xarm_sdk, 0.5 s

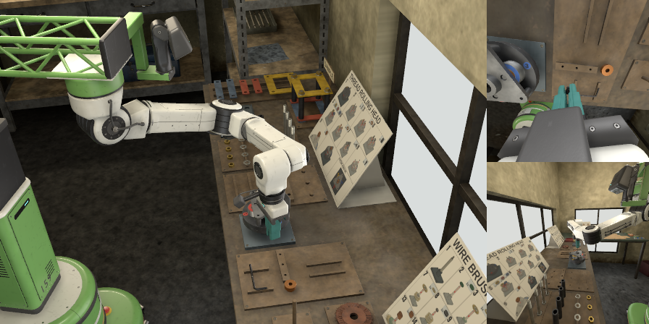R 773 -44 919, 1 0 -100, 56 -83 1, 9. Base. Camera 944 -1156 1962, -17 80 -58, 98 18 -5
arm.set_servo_cartesian([773.0, -44.4, 919.5, 179.6, -0.4, 34.4])
arm.set_gripper_position(77)
base.move(0.0, 0.0, 0.0)

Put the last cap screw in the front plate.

arm.set_servo_cartesian([722.4, 29.3, 940.8, 179.9, -0.2, 34.4])
arm.set_gripper_position(2)
base.move(-0.1, 0.0, 0.0)
